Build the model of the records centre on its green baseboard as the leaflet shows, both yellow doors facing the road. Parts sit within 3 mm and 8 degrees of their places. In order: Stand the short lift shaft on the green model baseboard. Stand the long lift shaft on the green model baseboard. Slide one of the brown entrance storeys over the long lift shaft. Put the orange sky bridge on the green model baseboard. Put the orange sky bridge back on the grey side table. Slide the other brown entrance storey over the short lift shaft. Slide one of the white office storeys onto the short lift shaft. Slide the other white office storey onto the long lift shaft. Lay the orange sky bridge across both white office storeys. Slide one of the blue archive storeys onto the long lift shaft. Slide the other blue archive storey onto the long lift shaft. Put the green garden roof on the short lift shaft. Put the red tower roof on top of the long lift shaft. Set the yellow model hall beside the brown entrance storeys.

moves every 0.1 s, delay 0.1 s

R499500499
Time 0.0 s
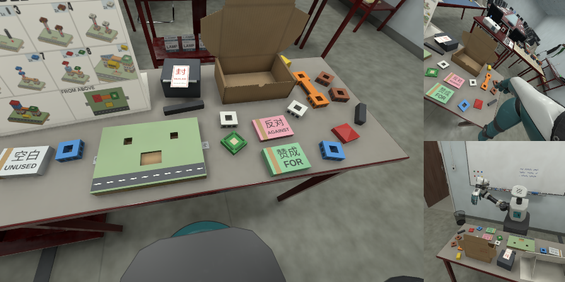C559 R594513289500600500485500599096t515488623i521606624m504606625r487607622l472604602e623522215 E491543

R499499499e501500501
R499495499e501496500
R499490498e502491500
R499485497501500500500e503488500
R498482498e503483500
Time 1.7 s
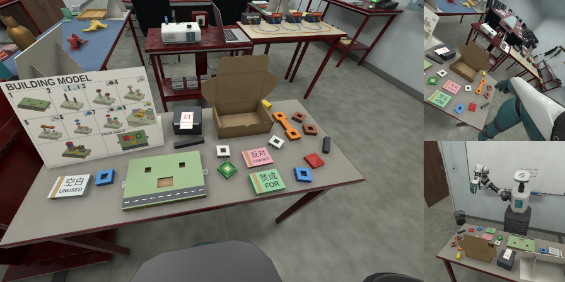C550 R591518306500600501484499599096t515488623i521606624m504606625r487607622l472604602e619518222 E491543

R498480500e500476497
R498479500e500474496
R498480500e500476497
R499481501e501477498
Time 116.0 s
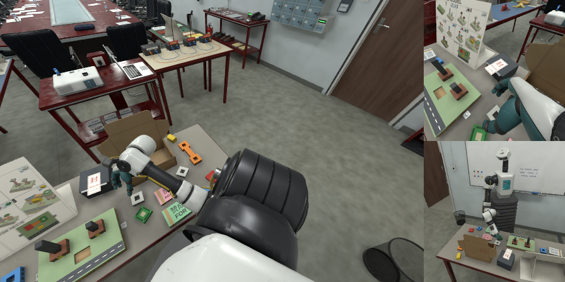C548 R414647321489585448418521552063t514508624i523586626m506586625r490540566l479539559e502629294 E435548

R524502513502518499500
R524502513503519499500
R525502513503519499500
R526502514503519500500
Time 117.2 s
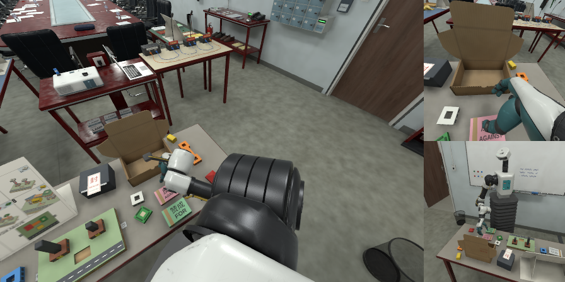C548 R447650342456588484484510598063t514508624i523586626m506586625r490540566l479539559e542625292 E435548

R529511516505518504500
R529515517506518505500
R528519517506517506500
R524526517505515507500
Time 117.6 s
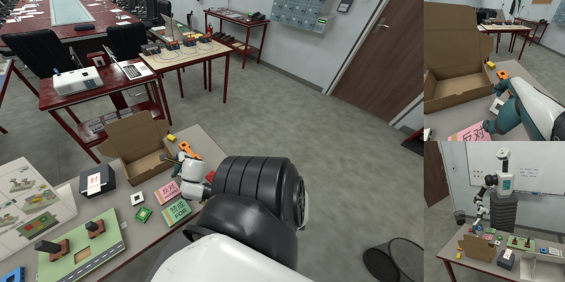C548 R459655350448585503510502600063t514508624i523586626m506586625r490540566l479539559e554620291 E435548

R518530515504513508500
R510529509502510507500
R503523504500506505500
R500515502500503503500
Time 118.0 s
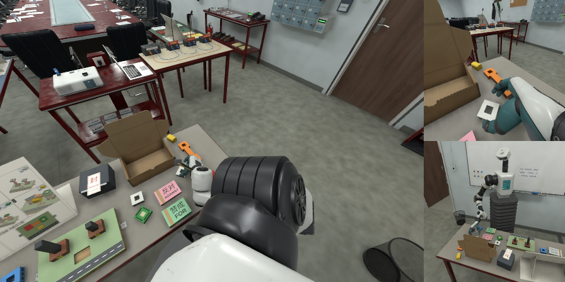C548 R465666356441579516526500597063t514508624i523586626m506586625r490540566l479539559e558618288 E435548

R499507501
hold
hold
hold
R495508501
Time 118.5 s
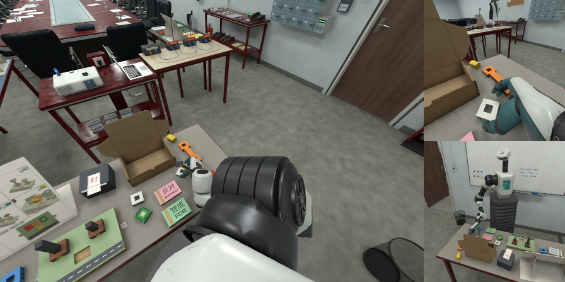C548 R465669356440578517528500596063t514508624i523586626m506586625r490540566l479539559e557619287 E435548

R491515502
R492518502
R496515501
R499509499
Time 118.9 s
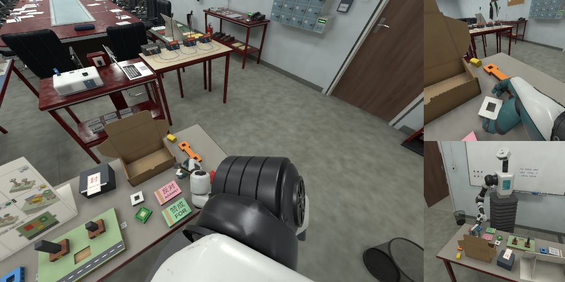C548 R463673357440578517528500596063t514508624i523586626m506586625r490540566l479539559e553622285 E435548

R499503499
hold
Rt501506500i500495499m500494500
Rt501512500i500489499m500488500
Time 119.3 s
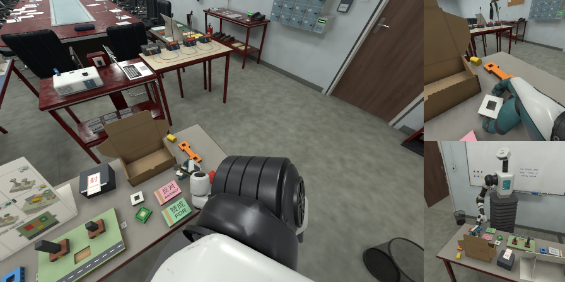C548 R463675357440578518528500596063t515508624i523586626m507587625r490540566l479539559e552623285 E435548

Rt500512500i500488500
Rt500504500i500495500m499494500
Rt500498500i500500501m499500500
Rt501514498i499494499m499494499r500500499l500501499
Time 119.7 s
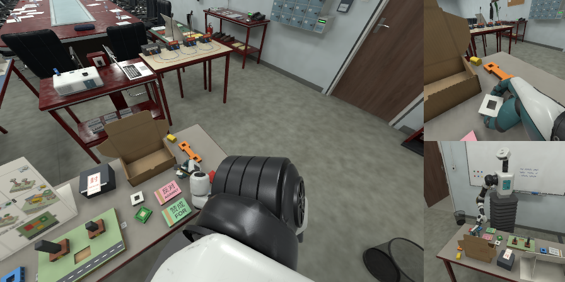C548 R463675358440578518528500596048t515515625i524578626m507578625r490540566l479539559e552623285 E435548

Rt502529493i499486498m499487497r500500497l500500498
Rt504539487i498480495m499481494l501500497
R500501499t504537488r500500497l501501497
R500495499t504537488i498477495m498479494r500500497
R500488499t504536488i498478495r500500497l500500498
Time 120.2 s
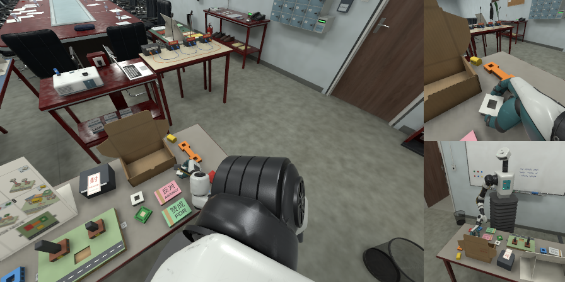C548 R463675357440578517528500596044t515519624i523577625m507578625r490540563l479539556e552623285 E435548

R499481499t503533490i499481496m499482496r500500497l500500498
R499479499t503529492i499484497m500486497l500500498
R499483500t502525494i499486498m500487497r500501497l500501498
R499489500t502518497i499490499m500491498l500501498
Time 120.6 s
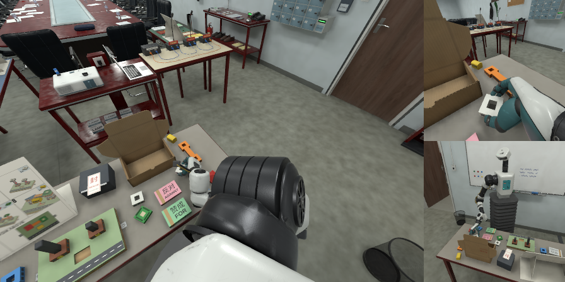C548 R463668357440578517528500596044t515518624i524577625m506577625r490540559l479540554e554621287 E435548

Rt501513498i499492499m500493499r500501498l500501498
R499499499t501512498r500501499
Rt501514498l500501499
Rt501519496i499490498m499491497r500502499
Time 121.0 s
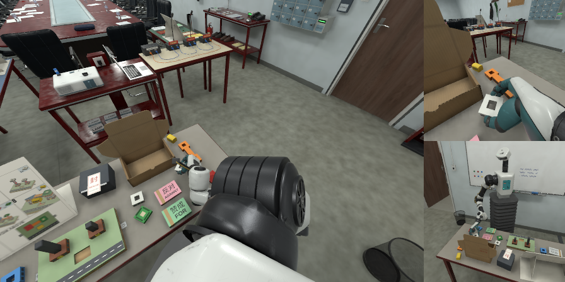C548 R463665357440578517528500596045t515516625i523577626m507577626r490541557l478541551e555620288 E435548

R498499499t502527493i499486497m499488496
R492493496499498501500t502529493m499487496
R484486491499496502500t503530492i499485497m500487496
R473478487499493503500t503530492m500486496
